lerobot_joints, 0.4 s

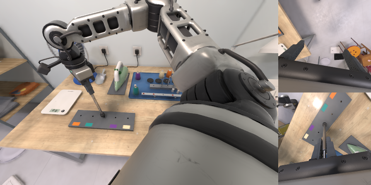R joints 114 38 -111 102 -73 81 -25, 439 -154 243, 0 0 -100, 100 -9 0, 11. L joints -18 128 30 93 126 -94 20, 400 367 396, 0 0 -100, 0 100 0, 110. Torso joints 445. Base. Head -51 45. Camera 91 -63 520, 44 -55 -71, -78 -63 0
{"right_j1.pos": 114.1, "right_j2.pos": 37.8, "right_j3.pos": -111.2, "right_j4.pos": 102.3, "right_j5.pos": -72.7, "right_j6.pos": 80.9, "right_j7.pos": -25.3, "right_grip.pos": 10, "left_j1.pos": -18.1, "left_j2.pos": 127.9, "left_j3.pos": 29.5, "left_j4.pos": 93.3, "left_j5.pos": 126.2, "left_j6.pos": -93.8, "left_j7.pos": 20.3, "left_grip.pos": 100, "t1.pos": 444.8, "forward.pos": 0.0, "left.pos": 0.0, "turn_left.pos": 0.0, "pan.pos": -51.0, "tilt.pos": 45.1}

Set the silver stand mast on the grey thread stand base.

{"right_j1.pos": 113.3, "right_j2.pos": 37.8, "right_j3.pos": -112.9, "right_j4.pos": 102.5, "right_j5.pos": -73.7, "right_j6.pos": 78.9, "right_j7.pos": -25.5, "right_grip.pos": 0, "left_j1.pos": -18.1, "left_j2.pos": 127.8, "left_j3.pos": 29.5, "left_j4.pos": 93.4, "left_j5.pos": 126.1, "left_j6.pos": -93.6, "left_j7.pos": 20.4, "left_grip.pos": 100, "t1.pos": 445.8, "forward.pos": 0.0, "left.pos": 0.0, "turn_left.pos": 0.0, "pan.pos": -50.9, "tilt.pos": 45.1}
